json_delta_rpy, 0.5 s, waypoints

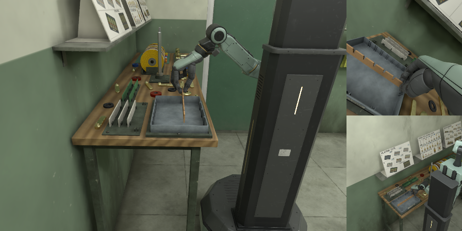R -29 425 80, -1 2 -100, -3 100 2, 0, tips 20 49 148, 30 67 150, 7 67 149, -14 52 67. Base. Camera -996 458 407, 90 1 -43, 2 -100 2

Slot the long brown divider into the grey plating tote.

{"arm": {"position": {"x": -0.9, "y": 0.5, "z": -10.3}, "rotation": {"roll": -0.1, "pitch": -0.1, "yaw": 0.5}, "thumb": {"thumb_x": 2.1, "thumb_y": 15.8, "thumb_z": -5.9}, "index": {"index_x": -1.7, "index_y": -10.0, "index_z": -3.9}, "middle": {"middle_x": -0.5, "middle_y": -9.1, "middle_z": -4.6}, "ring": {"ring_x": 0.0, "ring_y": 0.0, "ring_z": -0.1}}, "base": {"forward": 0.1, "left": 0.0, "turn_left": 0.0}}
